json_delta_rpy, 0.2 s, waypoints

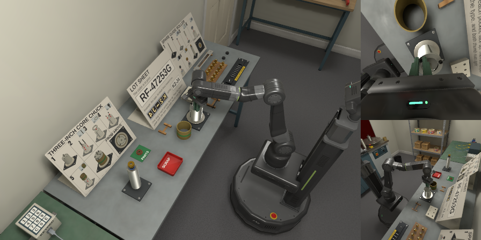R 560 182 128, 0 0 -100, 95 -30 0, 9. Base. Camera 86 1146 1293, 33 -55 -76, -86 -52 0

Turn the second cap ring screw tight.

{"arm": {"position": {"x": -0.8, "y": -0.5, "z": -0.2}, "rotation": {"roll": -0.1, "pitch": 0.3, "yaw": -53.2}, "grip": 0.00}, "base": {"forward": -0.4, "left": -0.6, "turn_left": 0.0}}
